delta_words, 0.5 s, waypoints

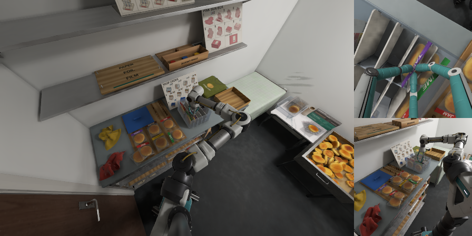R 152 921 650, 0 100 0, -89 1 -45, 6, tips 0 -7 200, 9 6 200, -8 6 199. Base. Head -68 56. Camera 1053, 0 84 55, 100 0 0

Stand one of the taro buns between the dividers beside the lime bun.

R up 8 open 13t500491500i505502500m495502500 B500500500 E501500
